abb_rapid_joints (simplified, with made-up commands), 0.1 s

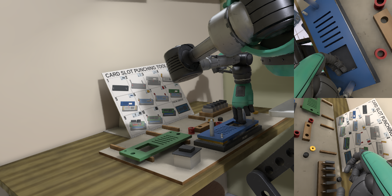R joints 39 50 -4 77 81 -97 -59, 502 -411 1008, 0 0 -100, 50 87 -1, 19, tips 17 24 106, 17 71 107, 6 44 74, -10 40 66, -21 39 59. L joints 71 -3 -94 92 69 -87 -163, 304 -188 879, 9 -61 -79, 16 -77 61, 53, tips 14 -12 124, 24 -81 125, 7 -81 125, -10 -40 66, -21 -39 60. Torso joints 307. Base. Camera -220 815 1178, 72 -67 -18, -69 -72 -9
T_ROB_R: MoveAbsJ [38.7,50.0,-3.7,77.4,80.5,-97.0,-58.8], v10, fine, tool0;
T_ROB_R: g_MoveTo 18.6;
T_ROB_R: Set_thumb [16.7,23.5,106.0];
T_ROB_R: Set_index [17.1,70.6,107.3];
T_ROB_R: Set_middle [6.4,43.7,74.1];
T_ROB_R: Set_ring [-10.1,40.2,65.9];
T_ROB_R: Set_little [-21.1,39.5,59.4];
T_ROB_L: MoveAbsJ [71.5,-3.2,-93.6,92.0,69.2,-87.4,-163.5], v10, fine, tool0;
T_ROB_L: g_MoveTo 53.4;
T_ROB_L: Set_thumb [14.0,-12.3,124.1];
T_ROB_L: Set_index [23.8,-81.0,125.3];
T_ROB_L: Set_middle [6.6,-80.6,125.2];
T_ROB_L: Set_ring [-9.9,-40.3,65.8];
T_ROB_L: Set_little [-21.5,-38.6,59.6];
Set_torso [306.5];
Set_base [0.0,0.0,0.0];

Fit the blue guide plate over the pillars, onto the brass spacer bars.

T_ROB_R: g_MoveTo 18.8;
T_ROB_R: Set_thumb [17.0,23.1,106.5];
T_ROB_R: Set_index [17.0,70.7,107.2];
T_ROB_R: Set_middle [6.5,43.7,74.2];
T_ROB_R: Set_ring [-10.1,40.2,65.1];
T_ROB_R: Set_little [-21.5,39.7,59.3];
T_ROB_L: MoveAbsJ [71.6,-3.1,-93.4,92.0,69.3,-87.4,-163.5], v10, fine, tool0;
T_ROB_L: g_MoveTo 49.8;
T_ROB_L: Set_thumb [15.1,-16.3,124.1];
T_ROB_L: Set_index [23.6,-81.3,125.3];
T_ROB_L: Set_middle [6.2,-80.7,125.0];
T_ROB_L: Set_ring [-9.9,-40.3,65.4];
T_ROB_L: Set_little [-20.9,-38.6,59.0];
Set_base [0.1,0.0,0.0];
